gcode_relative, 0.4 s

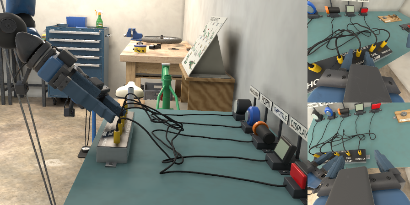R 329 -170 1007, 77 7 -63, 10 -100 0, 94. L 369 -32 928, 76 -48 -43, -54 -84 0, 36. Base. Camera 456 -947 1201, 1 97 -25, 100 0 4

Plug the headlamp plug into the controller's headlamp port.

T1 G91 G1 X0.0 Y0.0 Z0.0 A0.0 B0.0 C0.0 S94.0
T2 G91 G1 X-27.4 Y17.3 Z66.2 A4.2 B6.5 C0.3 S65.1
